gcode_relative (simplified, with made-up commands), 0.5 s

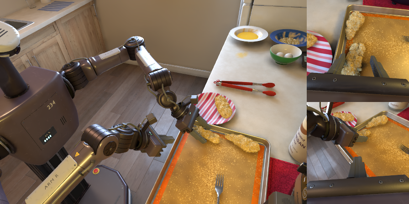R 552 129 90, 45 65 -62, 82 -57 0, 0. L 649 249 27, 75 0 -66, 0 -100 0, 61. Camera 745 -281 691, -37 64 -67, 90 42 -10

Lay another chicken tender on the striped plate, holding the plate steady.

T1 G91 G1 X0.3 Y-0.8 Z-0.1 A0.0 B0.0 C0.0 S0.4
T2 G91 G1 X0.5 Y5.6 Z-6.4 A0.0 B0.0 C0.0 S61.3
